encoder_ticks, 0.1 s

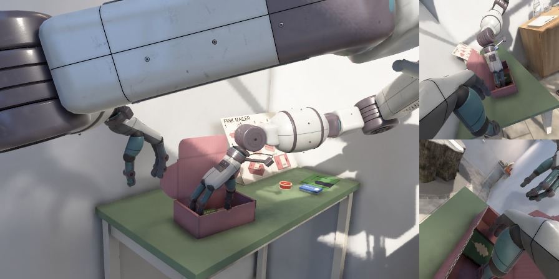R joints 58 40 -77 102 62 -45 -26, 595 -17 843, 21 -4 -98, 15 99 -1, 93, tips 21 1 153, 30 115 154, 5 114 154. L joints 71 54 -73 97 102 -61 -50, 636 203 990, 0 0 -100, -13 99 0, 70, tips 21 -13 153, 30 -103 155, 6 -104 155. Torso joints 565. Base. Camera -67 669 1267, 69 -69 -21, -70 -71 3
2711,2503,1167,3213,2754,1537,1751,93,21,1,153,30,115,154,5,114,154,2852,2666,1218,3147,3208,1359,1474,70,21,-13,153,30,-103,155,6,-104,155,565,0,0,2048

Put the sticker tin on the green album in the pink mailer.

2740,2529,1174,3261,2770,1508,1774,92,21,2,153,30,114,154,5,114,154,2853,2667,1219,3149,3207,1359,1475,71,21,-13,153,30,-104,155,6,-103,155,565,0,0,2048
